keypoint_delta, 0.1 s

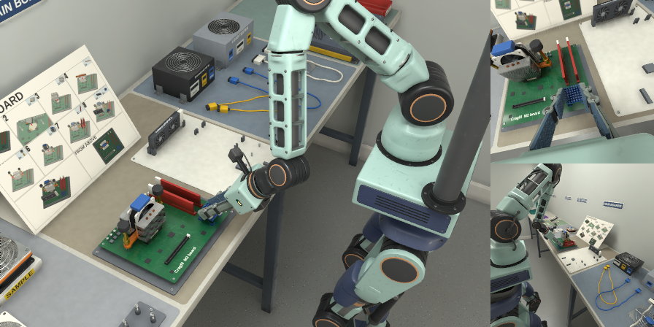R -66 949 867, -59 74 33, 48 0 87, 34. Base. Camera 1008, 1 68 73, 100 -2 0

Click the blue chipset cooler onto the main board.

R499504501508501510496500489 B500500500
